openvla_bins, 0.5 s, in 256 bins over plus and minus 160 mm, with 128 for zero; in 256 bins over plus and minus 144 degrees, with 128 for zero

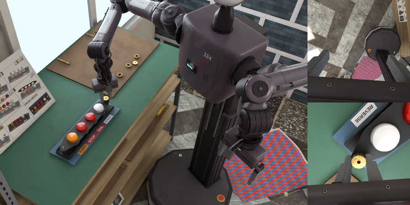R -227 -21 1602, -5 68 73, -91 27 -31, 25. L 240 184 987, -5 67 74, -61 -61 51, 110. Base. Camera 1247, 5 -68 -74

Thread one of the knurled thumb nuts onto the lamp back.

128 128 128 125 166 169 45 128 128 128 128 128 128 255 128 128 128
